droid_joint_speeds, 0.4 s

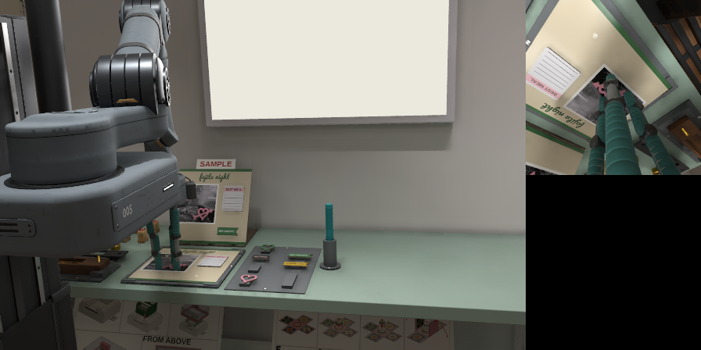R joints -80 -29 59 116 -3 6 111, -14 458 16, 0 0 -100, -3 -100 0, 34. Torso joints 812. Base. Camera 497 -640 463, -24 95 -21, 97 24 -5

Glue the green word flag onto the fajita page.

[0.00, 0.00, -0.06, 0.03, 0.00, 0.03, -0.01, 0.59, 0.000, 0.000, 0.000, 0.000]
